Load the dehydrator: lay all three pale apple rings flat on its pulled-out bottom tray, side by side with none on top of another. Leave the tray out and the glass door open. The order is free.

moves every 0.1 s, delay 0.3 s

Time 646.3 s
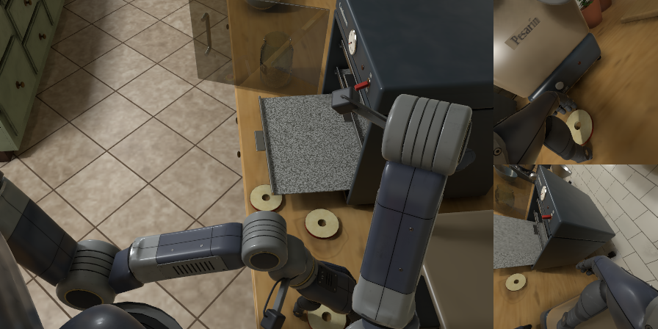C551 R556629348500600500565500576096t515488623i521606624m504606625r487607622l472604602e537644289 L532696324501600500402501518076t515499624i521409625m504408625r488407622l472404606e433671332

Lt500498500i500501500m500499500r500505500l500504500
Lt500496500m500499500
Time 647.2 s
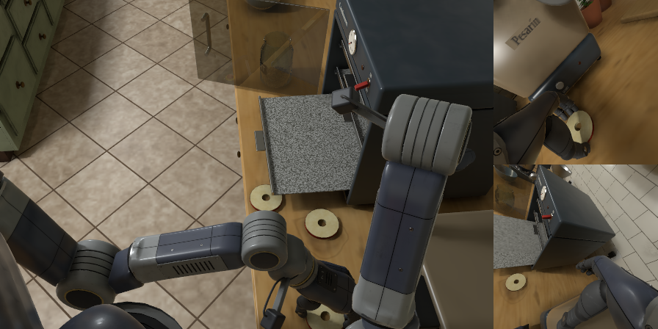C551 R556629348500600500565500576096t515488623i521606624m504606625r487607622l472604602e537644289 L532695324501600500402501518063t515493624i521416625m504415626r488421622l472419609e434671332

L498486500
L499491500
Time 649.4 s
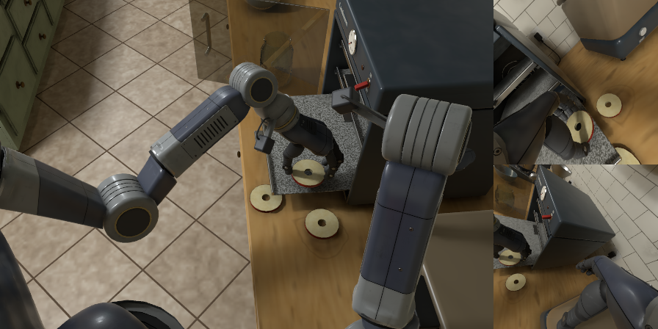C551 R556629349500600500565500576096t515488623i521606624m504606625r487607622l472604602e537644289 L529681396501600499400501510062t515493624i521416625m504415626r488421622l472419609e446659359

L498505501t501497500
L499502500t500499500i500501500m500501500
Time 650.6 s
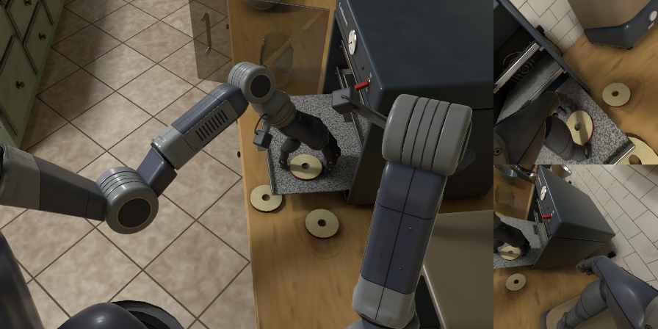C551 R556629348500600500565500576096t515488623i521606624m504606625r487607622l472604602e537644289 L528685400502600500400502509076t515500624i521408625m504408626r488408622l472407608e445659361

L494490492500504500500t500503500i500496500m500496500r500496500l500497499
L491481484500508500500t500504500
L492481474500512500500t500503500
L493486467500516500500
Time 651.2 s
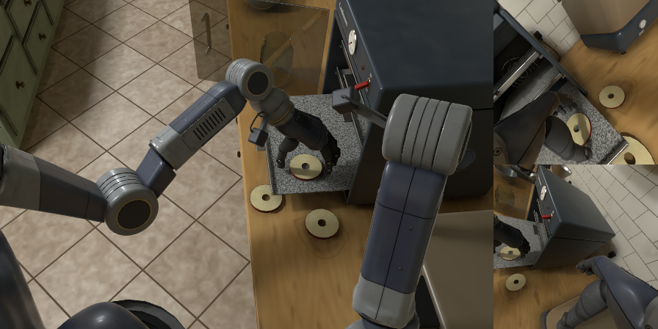C551 R556629349500600500565500576096t515488623i521606624m504606625r487607622l472604602e537644289 L526680396502600500402502517083t515502624i521405626m504405626r488404622l472404607e445659359

L504506465500517500500
L508514470499517500500
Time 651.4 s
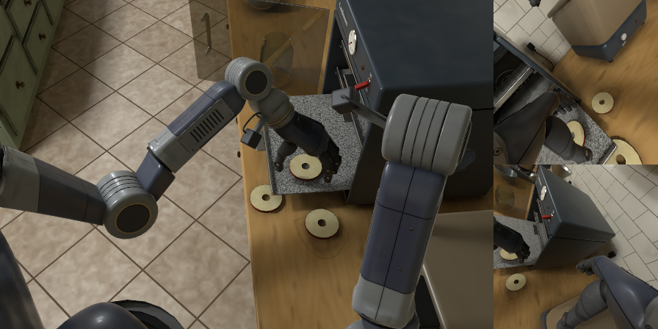C551 R556629348500600500565500576096t515488623i521606624m504606625r487607622l472604602e537644289 L526677388502600500405502530083t515503624i521404625m504404626r488404622l472404607e445660357

L513521482499516500500
L516525492500515500500
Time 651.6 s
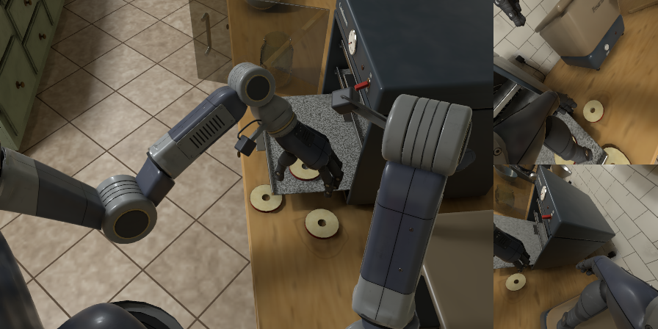C551 R556629348500600500565500576096t515488623i521606624m504606625r487607622l472604602e537644289 L527679378502600500411501545083t515503624i521404625m504404626r488404622l472404607e445660356

L513522498500510500500
L509516501500505499500
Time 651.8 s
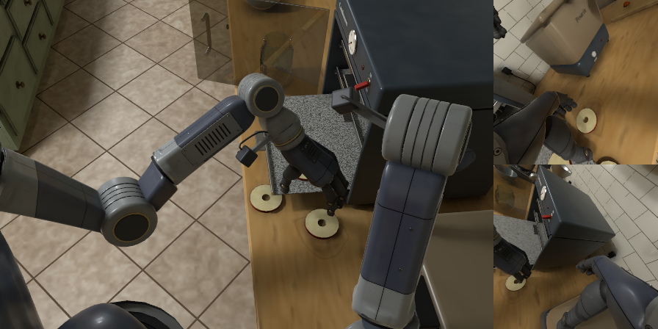C551 R556629348500600500565500576096t515488623i521606624m504606625r487607622l472604602e537644289 L529682374501600499416502554083t515503624i521404625m504404626r488404622l472404607e447658356

L504508501500502499500
hold
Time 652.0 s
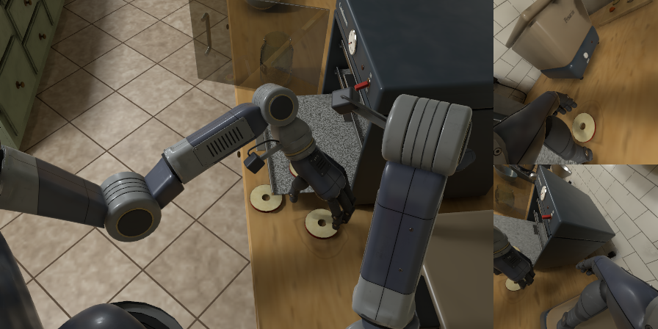C551 R556629348500600500565500576096t515488623i521606624m504606625r487607622l472604602e537644289 L533688372501600499422501562083t515503624i521404625m504404626r488404622l472404607e449655358

hold
hold
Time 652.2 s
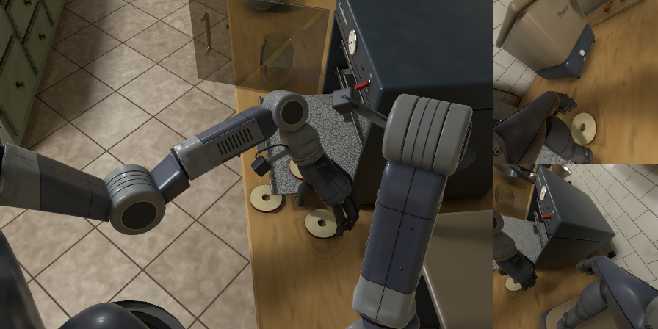C551 R556629349500600500565500576096t515488623i521606624m504606625r487607622l472604602e537644289 L535691373501600499424501565083t515503624i521404625m504404626r488404622l472404607e450654359

L499505499
L499510499
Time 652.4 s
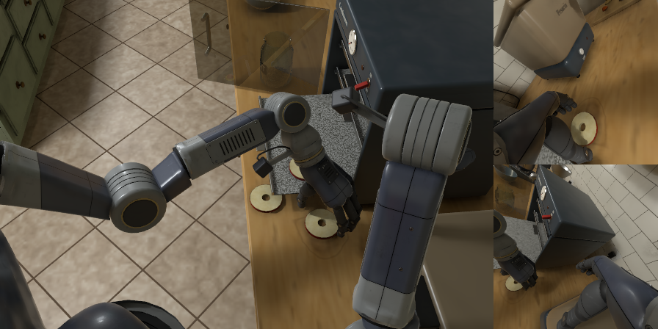C551 R556629348500600500565500576096t515488623i521606624m504606625r487607622l472604602e537644289 L535691373501600499424501565083t515503624i521404625m504404626r488404622l472404607e450654359

L498511499
L498508500
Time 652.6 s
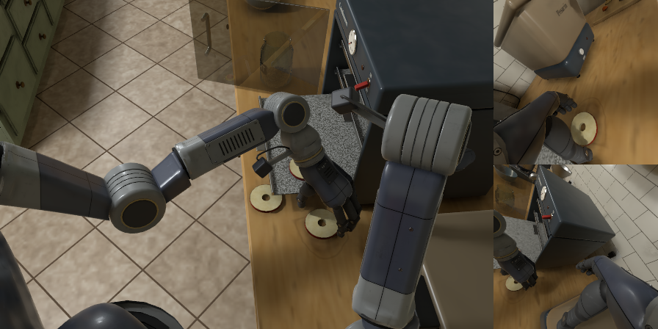C551 R556629348500600500565500576096t515488623i521606624m504606625r487607622l472604602e537644289 L535691373501600499424501565083t515503624i521404625m504404626r488404622l472404607e449654359

L498505500
L498503500
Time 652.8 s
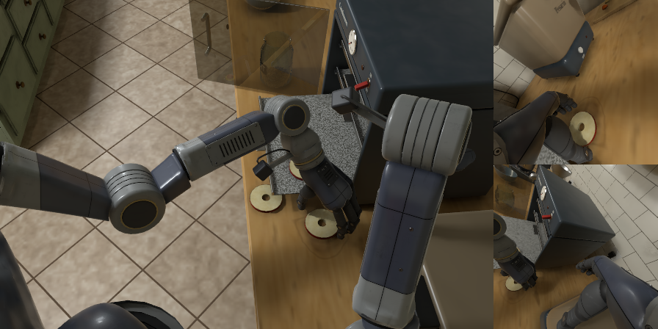C551 R556629348500600500565500576096t515488623i521606624m504606625r487607622l472604602e537644289 L535694373501600499424501565083t515503624i521404625m504404626r488404622l472404607e449655358

hold
hold
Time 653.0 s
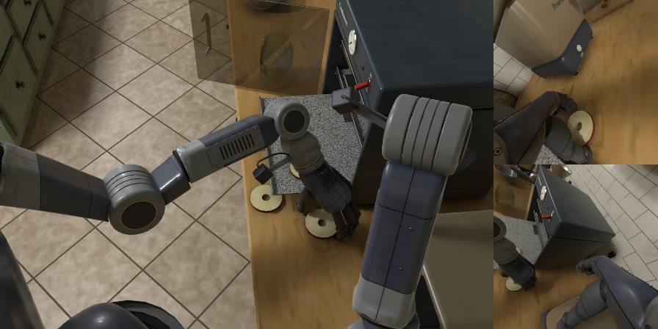C551 R556629348500600500565500576096t515488623i521606624m504606625r487607622l472604602e537644289 L535696373501600499424501565083t515503624i521404625m504404626r488404622l472404607e449655359

Lt500495500i500504500m500504500r500504500l500504502
Lt500487500i500512500m500512500r500511500l500511503
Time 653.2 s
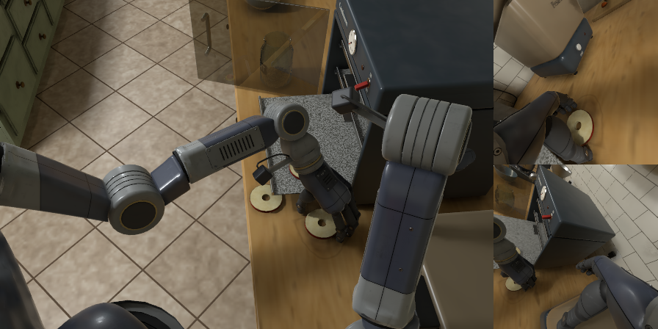C551 R556629348500600500565500576096t515488623i521606624m504606625r487607622l472604602e537644289 L535696373502600499424502565083t515503624i521404625m504404625r488404622l472404607e449655359

Lt500487500i500512500r500511500l500511502
Lt500487500i500511500m500512500r500511500
Lt500495500i500501500m500500499r500505500l500502500
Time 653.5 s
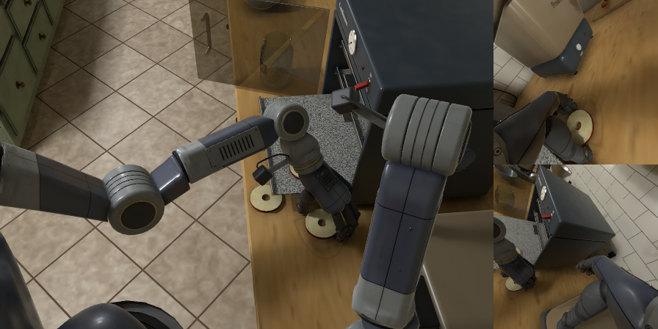C551 R556629348500600500565500576096t515488623i521606624m504606625r487607622l472604602e537644289 L535696373501600499424502565075t515499624i521410626m504409625r488409622l472409609e449655359

Lt500495501m500499500
hold
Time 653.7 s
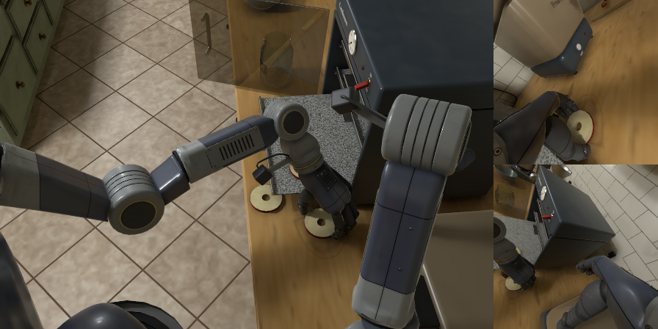C551 R556629349500600500565500576096t515488623i521606624m504606625r487607622l472604602e537644289 L535696373501600499424501564064t515495624i521416626m504415625r488416622l472416609e449655359

L498500499t500493500i499502500m500502500r500502500l500502500
Lm500502500
L499497499t501495500i500503500
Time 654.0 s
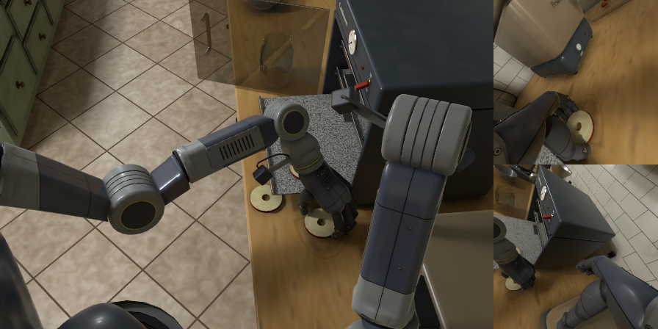C551 R556629348500600500565500576096t515488623i521606624m504606625r487607622l472604602e537644289 L535696373501600500424501564064t515494625i521415626m504414625r488419622l472417609e449655359

L499494499
L499489500
L498486500
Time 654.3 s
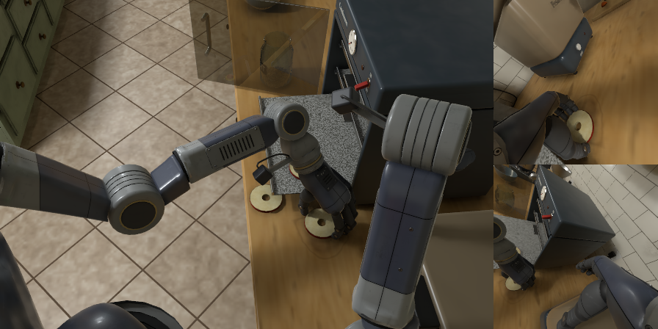C551 R556629349500600500565500576096t515488623i521606624m504606625r487607622l472604602e537644289 L535696373501600500424501565063t515493624i521415625m504414625r488420622l472418609e449655359

L498486500
L498487500
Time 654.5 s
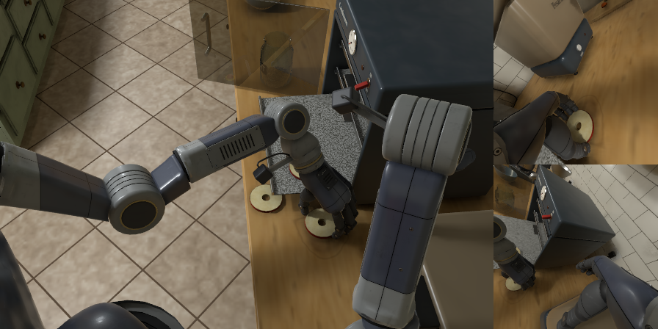C551 R556629349500600500565500576096t515488623i521606624m504606625r487607622l472604602e537644289 L535694373501600499424501565063t515493624i521415626m504414625r488420622l472418609e449655359

L499491500
hold
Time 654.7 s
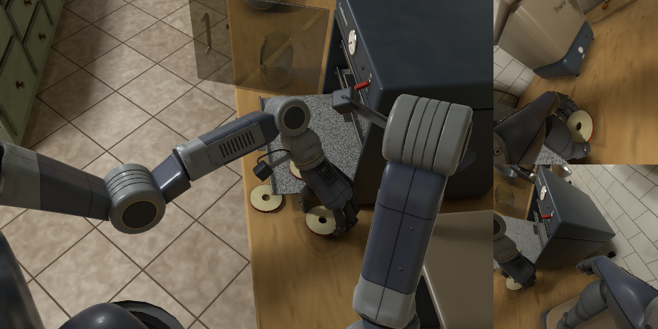C551 R556629348500600500565500576096t515488623i521606624m504606625r487607622l472604602e537644289 L535691373501600499424501565063t515493624i521415626m504414625r488420622l472418609e449654359

hold
L491488500500497500500e499504494
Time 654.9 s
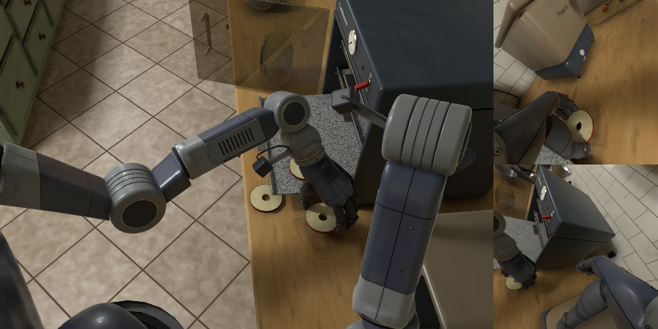C551 R556629348500600500565500576096t515488623i521606624m504606625r487607622l472604602e537644289 L535689373501600499424501565063t515493624i521415626m504414625r488420622l472418609e450654359

L483476502500494500500
L479470511500490500500
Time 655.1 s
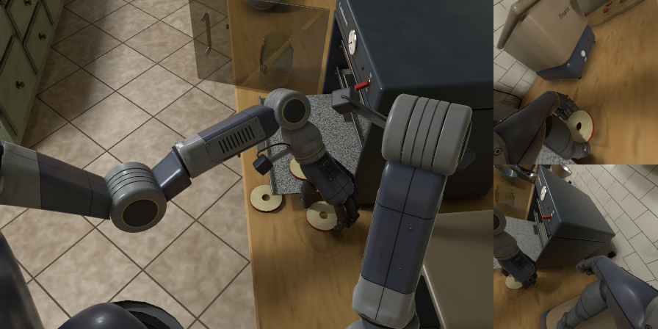C551 R556629349500600500565500576096t515488623i521606624m504606625r487607622l472604602e537644289 L535689373501600499424501565063t515493624i521415626m504414625r488420622l472418609e450654359

L479470524500487500500
L484480538500485500500
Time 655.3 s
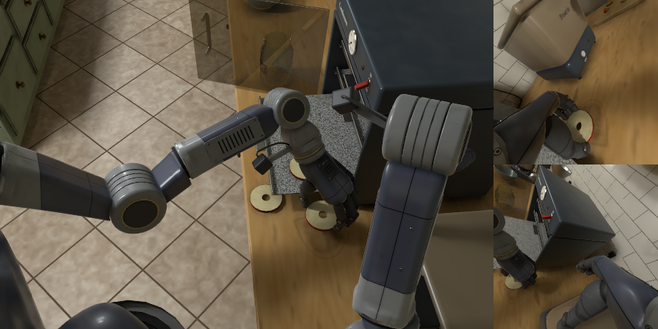C551 R556629349500600500565500576096t515488623i521606624m504606625r487607622l472604602e537644289 L533685373501600499422501562063t515493624i521415626m504414625r488420622l472418609e449656356

L491492547499485501500t499495500
L496499550499485501500
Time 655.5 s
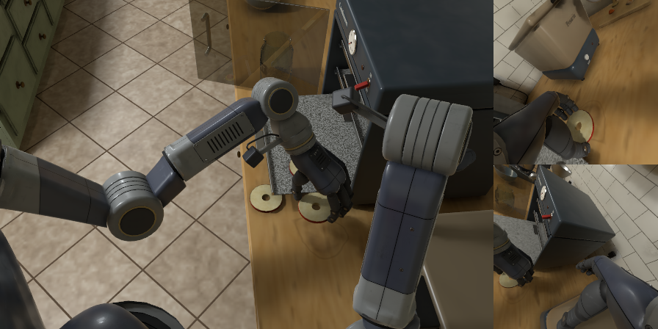C551 R556629348500600501565500576096t515488623i521606624m504606625r487607622l472604602e537644289 L527677378502600500415502553063t515493624i521415626m504414625r488420622l472418609e448657357

L498503550500485500500
L498506549501485499500
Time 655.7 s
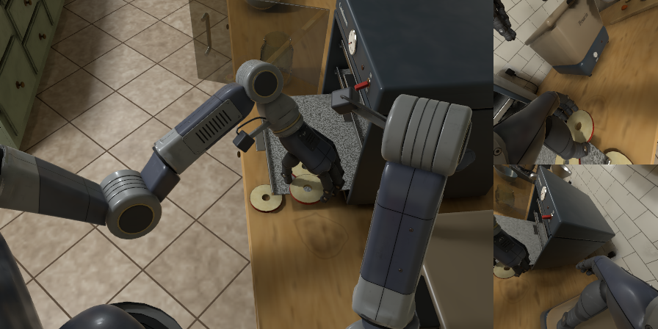C551 R556629348500600501565500576096t515488623i521606624m504606625r487607622l472604602e537644289 L525675385502600500411502545063t515493624i521415626m504414625r488420622l472418609e447656361

L499508547501485500500
L501510541501487500500
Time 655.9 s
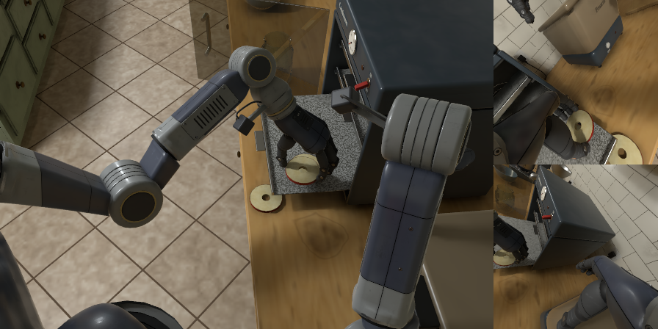C551 R556629349500600500565500576096t515488623i521606624m504606625r487607622l472604602e537644289 L525676399501600499405501532063t514493624i521415626m504414625r488420622l472418609e447654365

L502511534501489499500
L503512522500493499500
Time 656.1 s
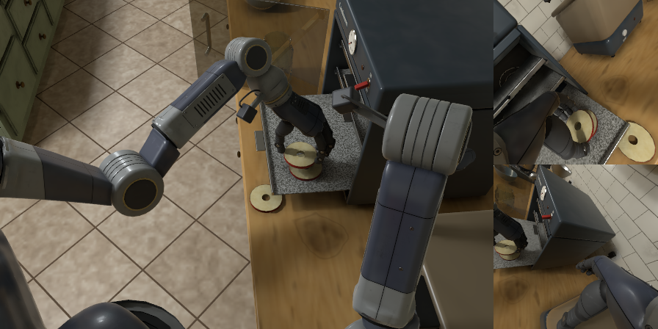C551 R556629349500600500565500576096t515488623i521606624m504606625r487607622l472604602e537644289 L525677408501600499403501523063t514493624i521415626m504414625r488420622l472418609e447652369

L503511512500497500500
L502508504501499500500
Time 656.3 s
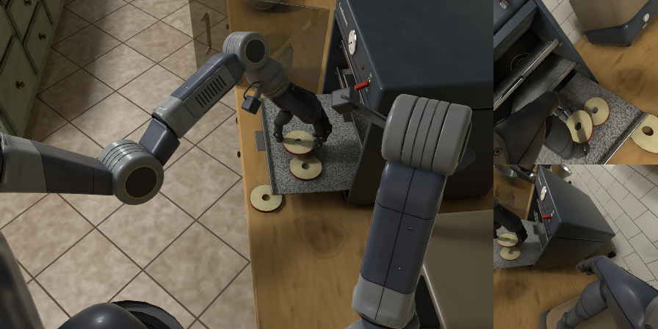C551 R556629348500600500565500576096t515488623i521606624m504606625r487607622l472604602e537644289 L525680416501600499401501514063t514493624i521415626m504414625r488420622l472418609e447650373

L500505500t501497500
Lt500499500i500501500m500501500
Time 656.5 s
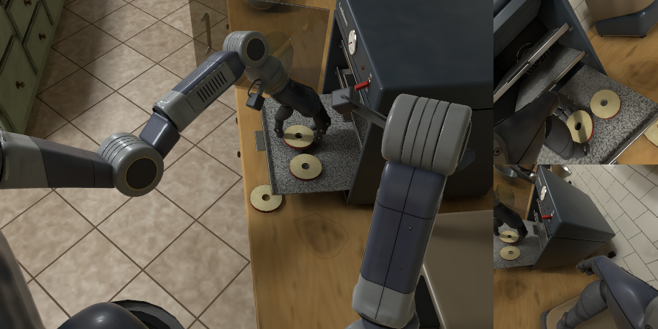C551 R556629349500600500565500576096t515488623i521606624m504606625r487607622l472604602e537644289 L526683421501600499400501510063t514493624i521415626m504414625r488420622l472418609e447649374

Lt500501500i500499500m500499500r500499500l500499500
Lt500502500i500497500m500497500r500497500l500497500
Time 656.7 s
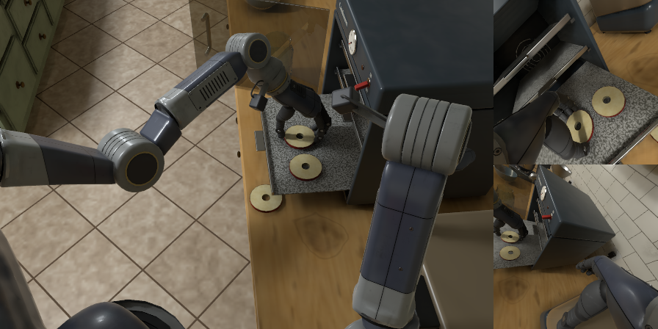C551 R556629349500600500565500576096t515488623i521606624m504606625r487607622l472604602e537644289 L527684421501600500400501509063t514493624i521415626m504414625r488420622l472418609e447649374

Lt500503500i500496500m500496500r500496500l500497500
Lt500504500i500495500m500495500r500495500l501498500
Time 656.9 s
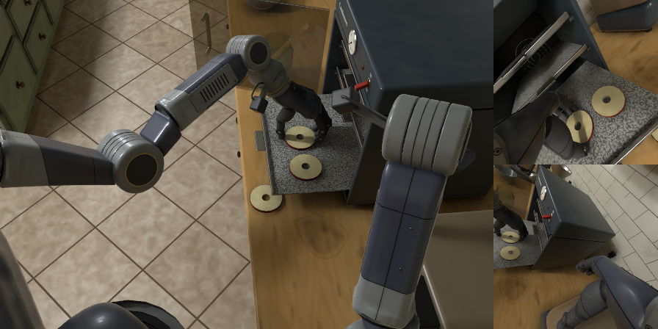C551 R556629348500600500565500576096t515488623i521606624m504606625r487607622l472604602e537644289 L527685421501600500400501509064t514494624i521415626m504414625r488420622l472418609e447649374

Lt500505500r500490500l500491498
Lt501504500
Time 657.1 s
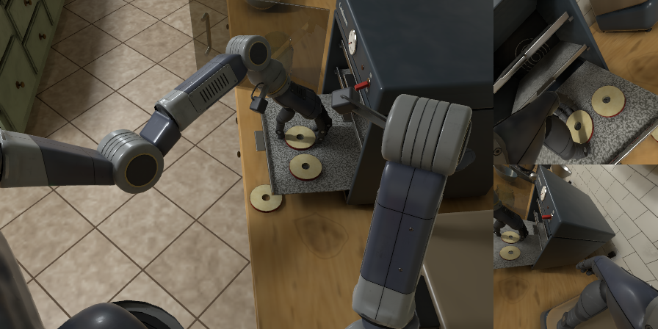C551 R556629348500600500565500576096t515488623i521606624m504606625r487607622l472604602e537644289 L527685421501600500400501509068t514495624i521412626m504412625r488418622l472415609e447649374

Lt501501500m500498500
hold
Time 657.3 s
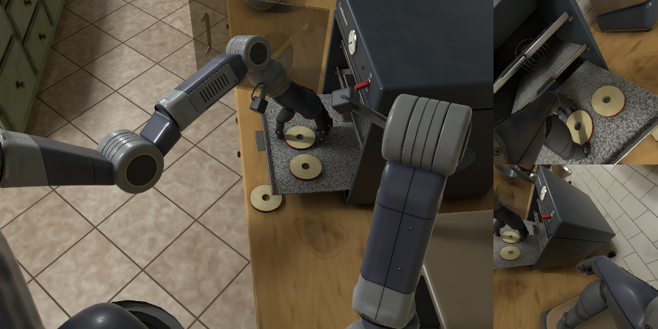C551 R556629349500600500565500576096t515488623i521606624m504606625r487607622l472604602e537644289 L527685421501600500400501509074t514498624i521409626m504409625r488413622l473412609e447649374

Lt500499500
hold
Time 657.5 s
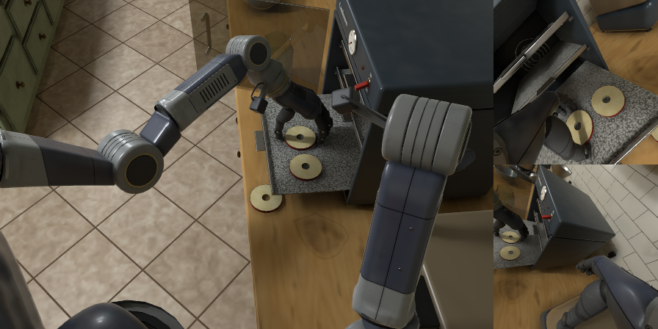C551 R556629349500600500565500576096t515488623i521606624m504606625r487607622l472604602e537644289 L527685421501600500400501509076t515499624i521409626m504408625r488408622l472407607e447649374

Lt500499500
L498498499t500503500i500495500m501495500r500496500l500496499
L496491497500504499500t500504500
L493484493501508499500t500503500m500497500l500498499
L490482489501512499500
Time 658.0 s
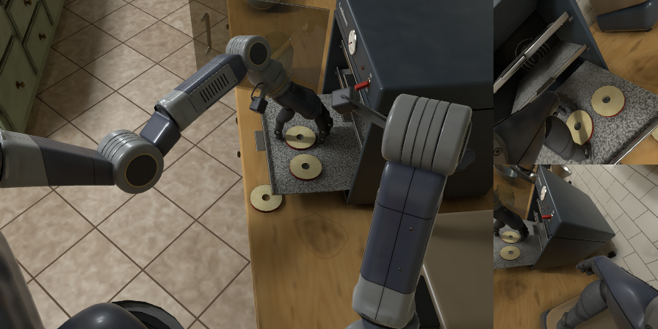C551 R556629349500600500565500576096t515488623i521606624m504606625r487607622l472604602e537644289 L527685421501600500400501509076t515499624i521409626m504407625r488408622l472406607e447649374

L488486485501516499500m499501500
L487491483501517498500m500501500l500501500
